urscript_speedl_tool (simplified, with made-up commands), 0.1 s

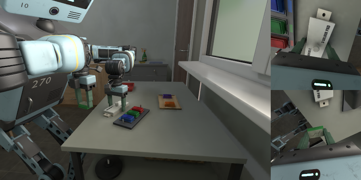R -217 231 542, -1 100 1, 88 1 -48, 49. L -100 307 656, 0 100 0, -88 0 48, 69. Base. Camera 320, 0 31 95, 100 2 0

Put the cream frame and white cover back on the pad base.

right: speedl(in_tool([0.000, 0.000, 0.000, 0.00, 0.00, 0.00]), a=5)
right: rq_move(151)
left: speedl(in_tool([0.000, 0.000, 0.000, 0.00, 0.00, 0.00]), a=5)
left: rq_move(150)
set_base([0.000, 0.000, 0.00])
